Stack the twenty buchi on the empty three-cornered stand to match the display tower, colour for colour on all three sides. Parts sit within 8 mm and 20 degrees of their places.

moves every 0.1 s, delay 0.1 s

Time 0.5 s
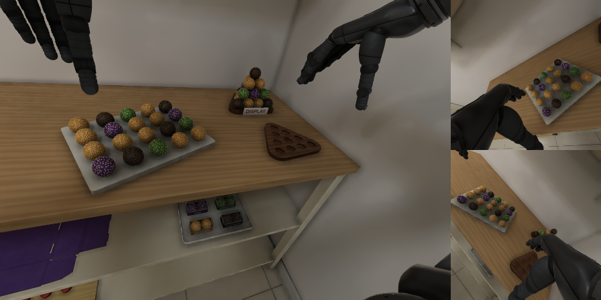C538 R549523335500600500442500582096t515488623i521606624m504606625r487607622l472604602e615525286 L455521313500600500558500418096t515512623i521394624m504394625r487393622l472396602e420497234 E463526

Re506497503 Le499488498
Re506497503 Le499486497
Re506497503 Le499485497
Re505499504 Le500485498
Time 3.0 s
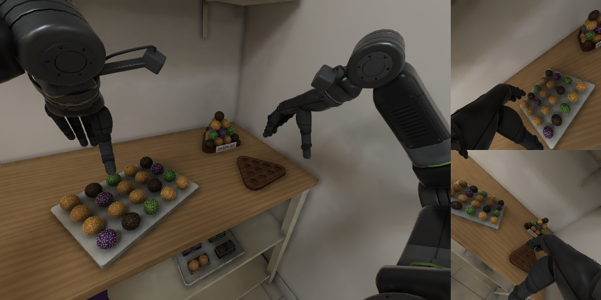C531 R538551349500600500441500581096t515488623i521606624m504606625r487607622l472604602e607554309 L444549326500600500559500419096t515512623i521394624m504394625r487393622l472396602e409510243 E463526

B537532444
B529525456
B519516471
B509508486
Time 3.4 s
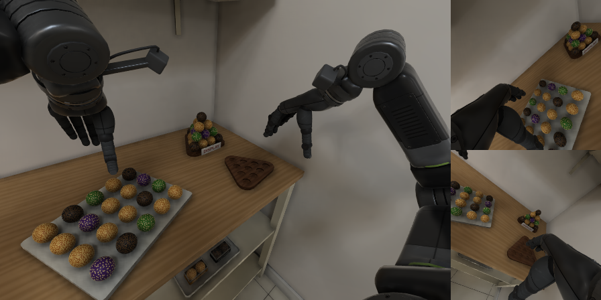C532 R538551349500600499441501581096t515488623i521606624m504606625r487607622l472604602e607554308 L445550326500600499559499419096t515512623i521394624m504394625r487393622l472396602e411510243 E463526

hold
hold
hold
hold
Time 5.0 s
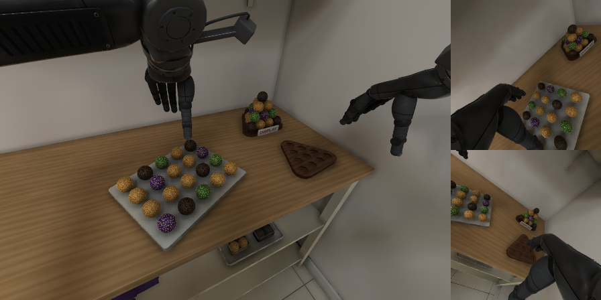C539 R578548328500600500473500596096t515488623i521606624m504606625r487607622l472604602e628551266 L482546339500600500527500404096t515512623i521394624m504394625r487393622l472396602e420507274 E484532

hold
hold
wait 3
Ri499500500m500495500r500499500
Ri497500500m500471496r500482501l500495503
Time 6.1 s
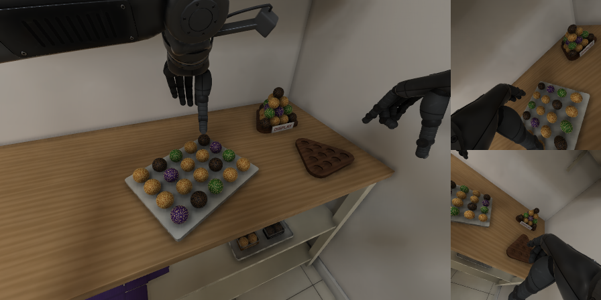C539 R580548326500600500475500597076t515488623i517605624m505553602r488555607l476566607e629551263 L485546340500600500525500403096t515512623i521394624m504394625r487393622l472396602e422506276 E485533

Rm500499490r501498482l501496472
Rm500500497l500501491
Rr500500495l500501497
Rr500500498l500500498
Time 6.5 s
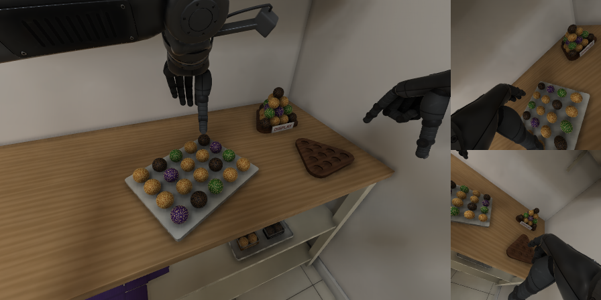C539 R580548326500600500475500597072t515488623i515605624m506544575r490540568l479539562e629551263 L485546340500600500525500403096t515512623i521394624m504394625r487393622l472396602e422506276 E485533

hold
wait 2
R499499501499501502500
R498501505499503504500
R498502510498505508500
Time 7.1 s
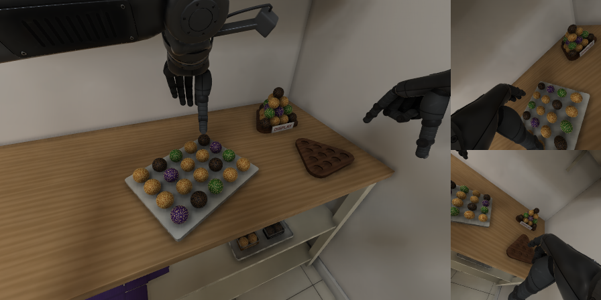C539 R580548327499600499476501597072t515488623i515605624m506544575r490540566l478539560e629551263 L485546340500600500525500403096t515512623i521394624m504394625r487393622l472396602e422506276 E485533

R498504514496506511500e498509509
R498506519495508514500e497511509
R498507524494510516500e496512512
R497509528493512518500e495512513
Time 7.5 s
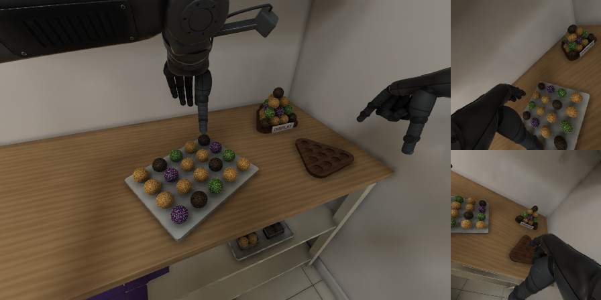C539 R579550332484599495484503599072t515488623i515605624m506544575r490540566l478539560e628553266 L485546340500600500525500403096t515512623i521394624m504394625r487393622l472396602e422506276 E485533

R496510532492514519500e494512514
R495513536490515520500e493511515
R494516539489517521500e492509516
R492519542488518521500e490508519
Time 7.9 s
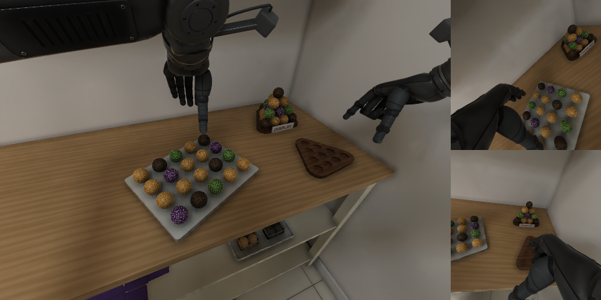C539 R577556348452587488504516599072t515488623i515605624m506544575r490540566l478539560e624560274 L485546340500600500525500403096t515512623i521394624m504394625r487393622l472396602e422507276 E485533

R492520544487519520500e489507519
R491522546486521518500e487503522
R491524547486522517500e486501522
R492523546487522515500e485498523
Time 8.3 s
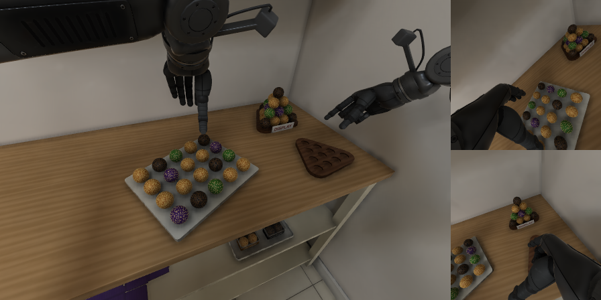C539 R573563364429569489521536591072t515488623i515605624m506544575r490540566l478539560e620561281 L485546339500600500525500403096t515512623i521394624m504394625r487393622l472396602e421506275 E485533

R494523544488522512500e484497522 L499499498
R496522544488523510500e482496523
R498519542489524508500e482491522
R502516540491524506500e483488520
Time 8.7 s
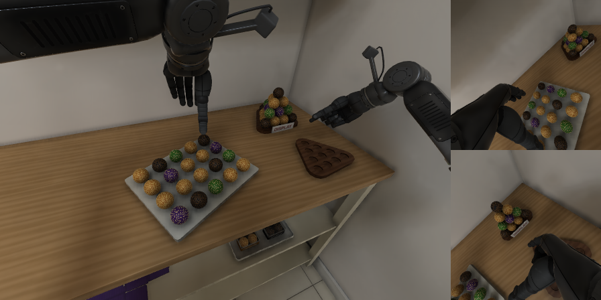C539 R570573384415553502538557573072t515488623i515605624m506544575r490540566l478539560e613560291 L485546339500600500525500403096t515512623i521394624m504394625r487393622l472396602e421506275 E485533

R506511537494523504500e483487519
R510507533495522502500e483487516
R513502529497522501500e485485515
R515498526498521500500e485485513
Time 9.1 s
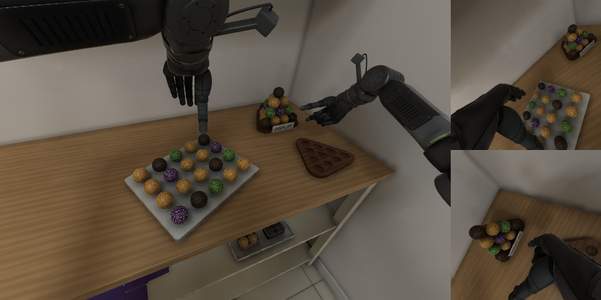C539 R572578401416549524553568551072t515488623i515605624m506544575r490540566l478539560e606555299 L485546339500600500525500403096t515512623i521394624m504394625r487393622l472396602e422506275 E485533

R516494522500518500500e487484511
R516491519501516500500e488486509
R516489515502514499500e490489507
R513489511502511499500e491491507
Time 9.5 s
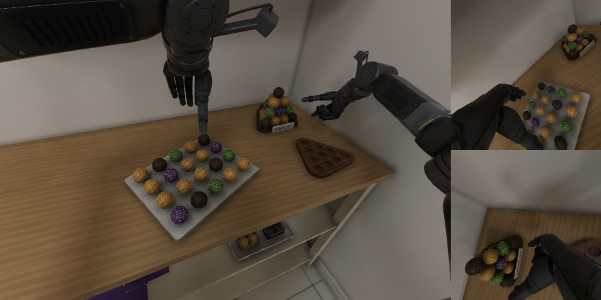C539 R580577413425548545564569534072t515488623i515605624m506544575r490540566l478539560e600548303 L485546339500600500525500403096t515512623i521394624m504394625r487393622l472396602e422506275 E485533

R510490507502508499500e494493504
R507494504501506499500e495496503
hold
R500497500
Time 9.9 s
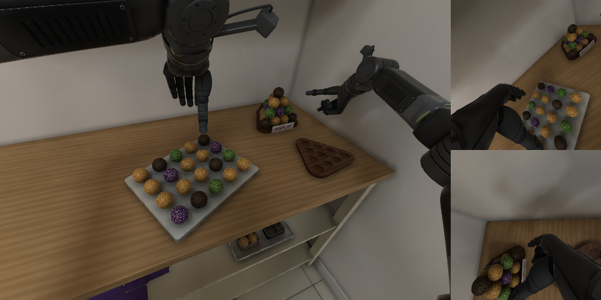C539 R585574417432548555569567527072t515488623i515605624m506544575r490540566l478539560e598545305 L485546339500600500525500403096t515512623i521394624m504394625r487393622l472396602e422506275 E485533

hold
hold
R499498498
hold
R499498497
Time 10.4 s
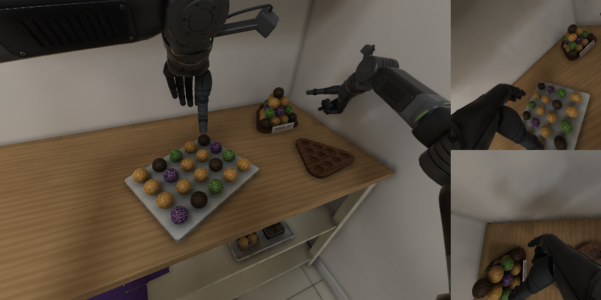C539 R585574418432548555569567526072t515488623i515605624m506544575r490540566l478539560e598545305 L485546339500600500525500403096t515512623i521394624m504394625r487393622l472396602e422506275 E485533

R498496496
hold
hold
hold
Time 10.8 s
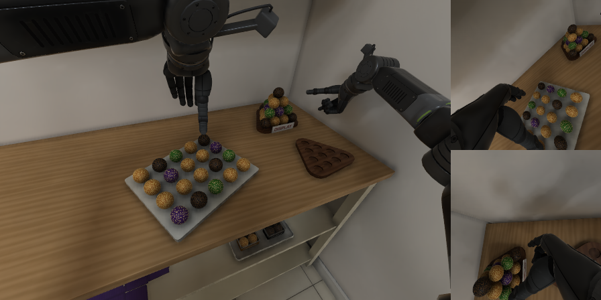C539 R585573417432548555569567526072t515488623i515605624m506544575r490540566l478539560e598545305 L485546339500600500525500403096t515512623i521394624m504394625r487393622l472396602e422506275 E485533

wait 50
R496499496500498498500t500503501i500492502 L489499489500497500500
R492500493500495496500t500508502i500486502 L478499479500494500500
R486500488501491492500t500511501i500484501 L467498470500491500500
R481500485501487489500t500512500i500489500 L461498464500489500500
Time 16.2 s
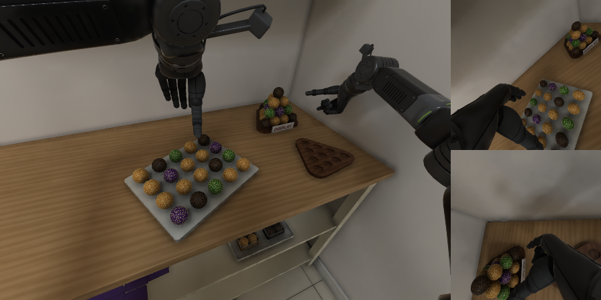C539 R584574416432550553570566528064t515491624i515597626m506544575r490540566l478539560e599545304 L480546335500600500529500404096t515512623i521394624m504394625r487393622l472396602e417506273 E485533

R477502481501485488500t500510500i500496500 L457499461500488500500e466493474
R474504479501485487500t500507500 L456499460500488500500
R472505477501486487500t500507501i501490500m500499499r500501499l501501499 L457499460500488500500
R470504477501486488500t500501500i500499500r500501500l501500500 L457499461499488500500
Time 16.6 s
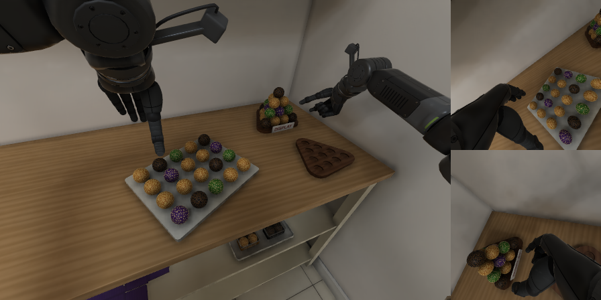C539 R575575409432561540573553543046t515505625i515587626m506544575r490540566l478539560e604545301 L464546320500600501544500410096t515512623i521394624m504394625r487393622l472396602e403503263 E485533

R470505477501485488500t500502500i500500499e506496494 L456500460499488500500
R470504477501485488500t500501499m500500501 L457500460499488501500e470502466
R470504477501486488500t500499500i500498500m500500501 L457501460499488501500e472504464
R471504477501486488500t500512499i501486499m500500498r500500498l500501498 L457501461499488500500
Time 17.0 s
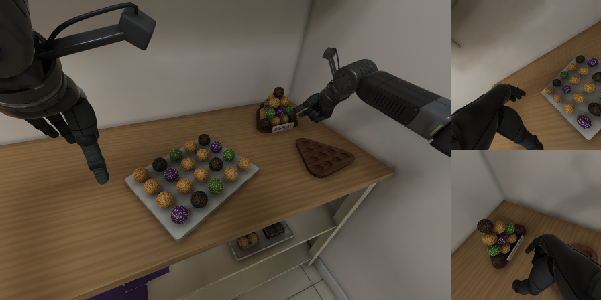C539 R563578399437573527571539559040t515508625i515584625m506543574r490541566l479539560e607543298 L446546304501600501559500419096t515512623i521394624m504394625r487393622l472396602e389504249 E485533

R470506476500485487500t500501500i500500501m500501500r500499500l500501500 L456502461499492500500
R470504477501485488500l500500501 L457502461
R469505476501485488500i499508500m500500501r500500501 L456504460500499501500
R470504476501486488500 L459504462
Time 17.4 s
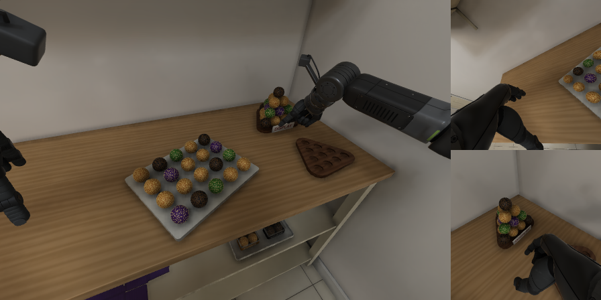C539 R551581389447583516562526574036t515511625i515582626m506544574r490540566l479539559e607543298 L428547288501600500568500426096t515512623i521394624m504394625r487393622l472396602e375511233 E485533

R470504477501486488500 L466504468e480528459
R469505477501486488500 L474504475
R470506477500486488500 L486502486
R470506477500485487500e487491509 L495500495499500500500
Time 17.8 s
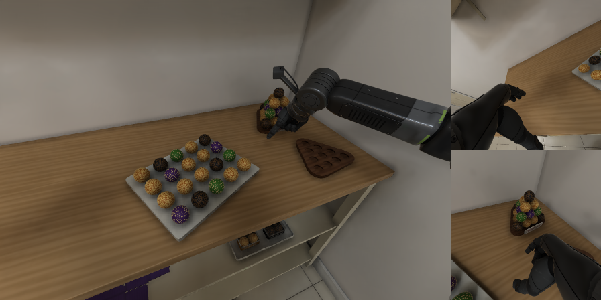C539 R539584380460591508549514586039t515509625i515584625m506544574r490540566l479539560e604542301 L413550276500600501568501427096t515512623i521394624m504394625r487393622l472396602e367524216 E485533

R471505477501485487500
R470506477501486488500
R471506477501486488500
R473505479500485488500
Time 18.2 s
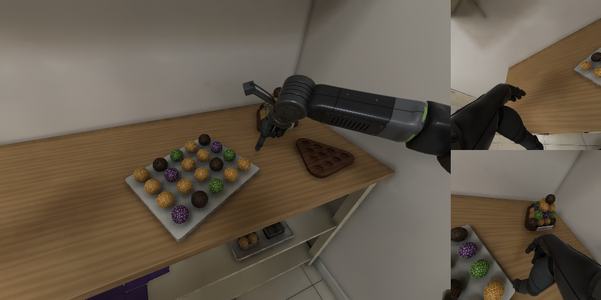C539 R527587370477597502532506595040t515509625i515585625m506544574r490540566l479539560e599539304 L412550274500600500568500427096t515512623i521394624m504394625r487393622l472396602e366525214 E485533

R477504482500485488500
R481503484501486488500
R486502488501490491500e486492506
R490501491500493494500
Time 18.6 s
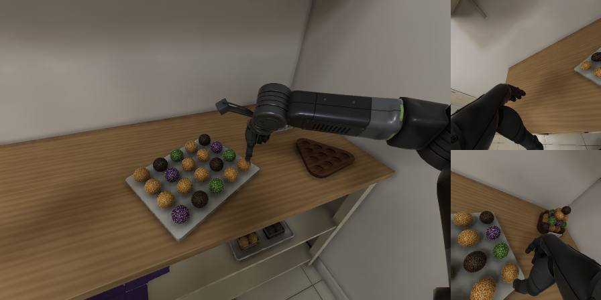C539 R517589362494600500512501599040t515509625i515585625m506544574r490540566l479539560e592537308 L412550274500600500568500427096t515512623i521394624m504394625r487393622l472396602e366525214 E485533

R495500495500496497500
hold
hold
hold
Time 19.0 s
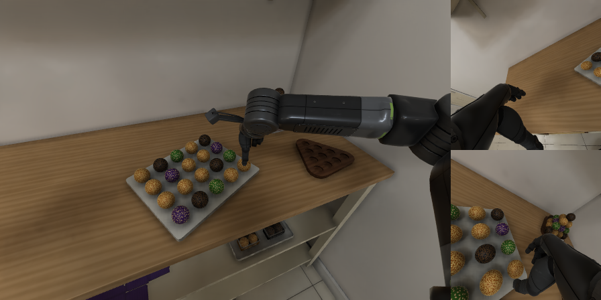C539 R515590360500600500505500600040t515509625i515585625m506544574r490540566l479539560e589535310 L412550274500600500568500427096t515512623i521394624m504394625r487393622l472396602e366525215 E485533

hold
hold
R502500500 L501498499
R502500501 L501498498
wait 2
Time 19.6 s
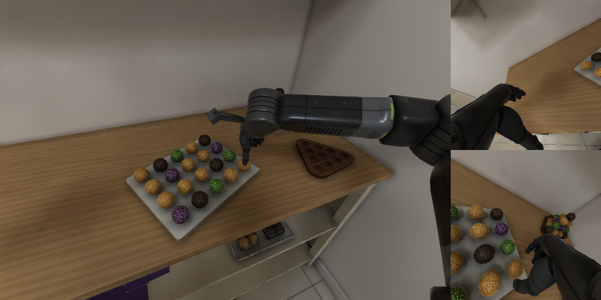C539 R515591361500600500505500600040t515509625i515585625m506544574r490540566l479539560e589536310 L412550274500600500568500427096t515512623i521394624m504394625r487393622l472396602e366525215 E485533

hold
R500512499t500506500i500495500
R500525499
R500528499t500505500i500495500 L501499500
R500520500t500504500i500495500
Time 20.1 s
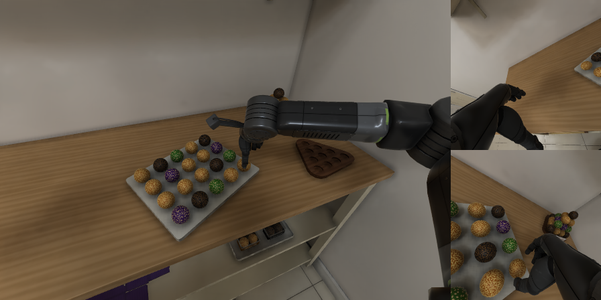C539 R515596361500600500505500600033t515514625i515581625m506544574r490540566l479539560e589538311 L412550274500600500568500427096t515512623i521394624m504394625r487393622l472396602e366525215 E485533

R500510499i500495500
R501503499t500503500i500495500
Rt500498500i500495500
Ri500495500
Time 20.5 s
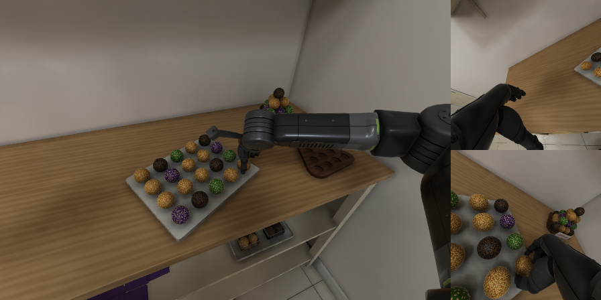C539 R515602360500600500505500600028t515517625i515575625m506543574r490540566l479539560e589541311 L412550274500600500568500427096t515512623i521394624m504394625r487393622l472396602e366525215 E485533

R501498499t500503500i500499500
R501490499t500508499i501495499m500500499r500500498l500500498
R504481500t500511499i501493499m500500497r500500497l501500497e502490497
R514474505t500508499i501492499r500500497e510487492
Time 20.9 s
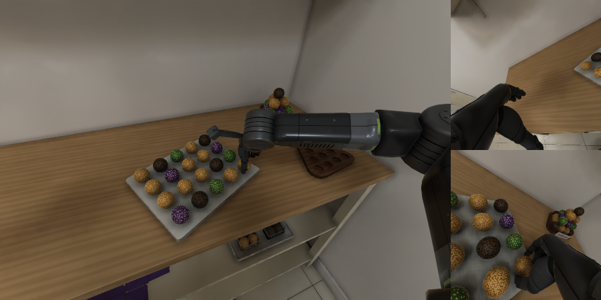C539 R515600360500600500505500600026t515517625i515573625m506543574r490540566l479539559e589540311 L412550274500600500568500427096t515512623i521394624m504394625r487393622l472396602e366525214 E485533

R526473510t501509499i501491499m500500497r500500497l501500497
R538477514500499500500i501490498m500500497r500500497
R547486517m500500497r500500497l500500498
R551491519500499500500m500500497r500500497l500500498
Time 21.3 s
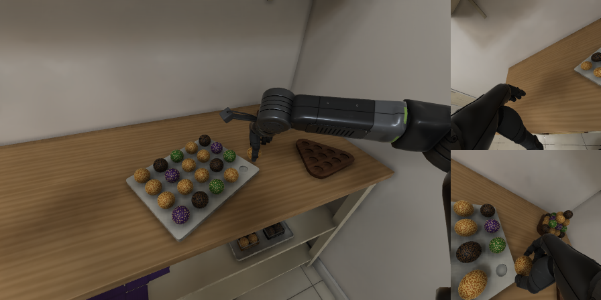C539 R525591364500600500505500600025t515518625i516572625m506543570r490540562l479539556e596537306 L412550274500600500568500427096t515512623i521394624m504394625r487393622l472396602e366525215 E485533

R552493520e527505480
R551494520501499500500i500492499m500500497r500501497l500501498e523504481
R551495519e521505482
R551495519500499500500m500500497l500501498e517506484
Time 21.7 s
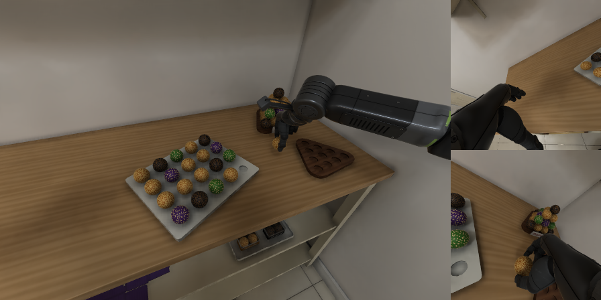C539 R546588373500600500503500600024t515518625i515571625m506544566r491540558l479540553e607539298 L412550274500600500568500427096t515512623i521394624m504394625r487393622l472396602e366525215 E485533

R551496519500499500500m500501498r499501499e513506488
R549500519e511505489
R546506518
R535514513501499500500m500501499r500502499l500501499
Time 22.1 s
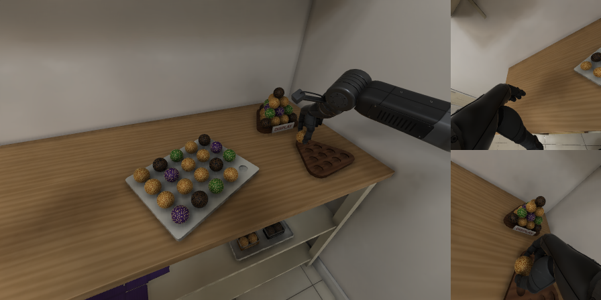C539 R567587381500600500502500600025t515518625i515572625m506544563r490541557l478541551e613541292 L412550274500600500568500427096t515512623i521394624m504394625r487393622l472396602e366525215 E485533

R522521508
R510519503
R503513501
R500506500
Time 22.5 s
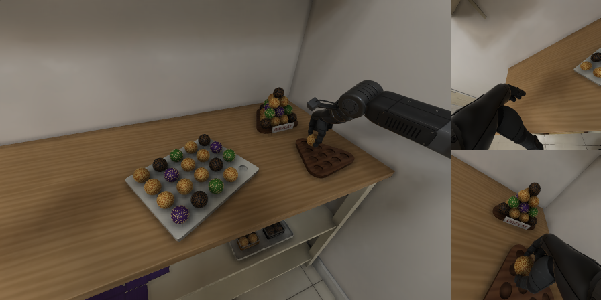C539 R578594385499600500501500600025t515518625i515572625m506545562r490543556l478542551e614545290 L412550274500600500568500427096t515512623i521394624m504394625r487393622l472396602e366525214 E485533

R499502499
hold
hold
hold
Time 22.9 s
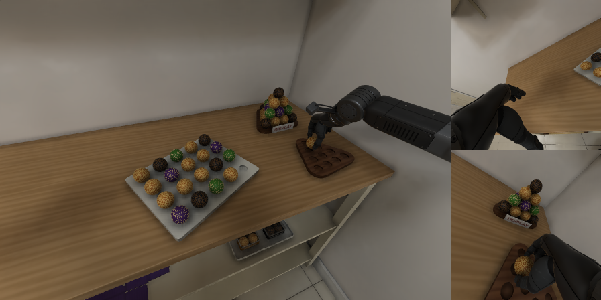C539 R578596385500600500501500600025t515518625i515572625m506545562r490543556l478542551e614546290 L412550274500600500568500427096t515512623i521394624m504394625r487393622l472396602e366525215 E485533

hold
R499498499
hold
R499498499
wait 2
R499508499t500505499i501496499
R499517500t499500500i500499500
R499514500499500500500t500499500i500501500
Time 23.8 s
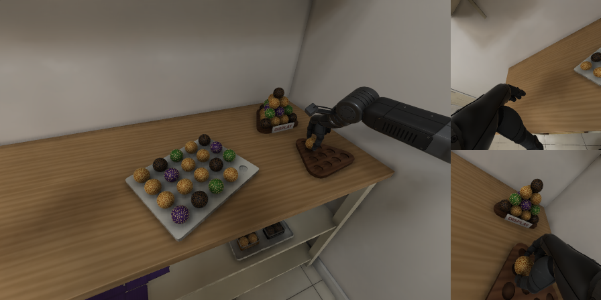C539 R577599385500600500501500600026t515518624i515572625m506545562r490543556l478542551e615546291 L412550274500600500568500427096t515512623i521394624m504394625r487393622l472396602e366525215 E485533

R500505500t500498500i500502500
R500499499t500498500i500502500
R500497498t500497500i500502500
R499489498t500493500i500509500m500499504r500498504l500499503
